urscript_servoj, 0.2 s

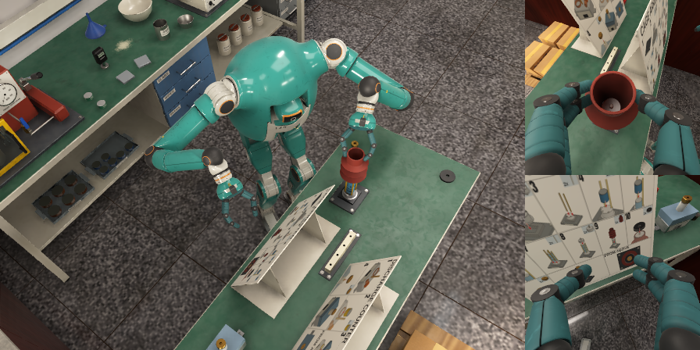R joints 20 71 21 133 -122 77 -56, 494 -366 195, 76 7 -65, 10 -100 1, 59, tips 0 -39 145, 12 38 147, -12 37 146. L joints 74 46 -16 127 65 -95 118, 498 69 266, 53 -51 -68, -70 -72 0, 52, tips 0 36 145, 12 -33 146, -12 -34 147. Torso joints 425. Base. Camera 1240 -557 1531, -54 20 -82, 45 89 -8
servoj([0.3407, 1.2396, 0.3698, 2.3217, -2.1281, 1.3375, -0.9743]) # right
rq_move(135) # right
set_thumb([0.000, -0.039, 0.145]) # right
set_index([0.012, 0.038, 0.147]) # right
set_middle([-0.012, 0.037, 0.146]) # right
servoj([1.2874, 0.8009, -0.2733, 2.2246, 1.1315, -1.6595, 2.0611]) # left
rq_move(149) # left
set_thumb([0.000, 0.036, 0.145]) # left
set_index([0.012, -0.033, 0.146]) # left
set_middle([-0.012, -0.034, 0.147]) # left
set_torso([0.425])
set_base([0.000, 0.000, 0.0000])

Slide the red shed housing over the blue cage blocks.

rq_move(134) # right
set_middle([-0.012, 0.038, 0.146]) # right
servoj([1.2214, 0.7978, -0.2909, 2.2464, 1.0843, -1.6200, 2.0437]) # left
rq_move(179) # left
set_thumb([0.000, 0.019, 0.142]) # left
set_index([0.012, -0.020, 0.144]) # left
set_middle([-0.012, -0.020, 0.144]) # left
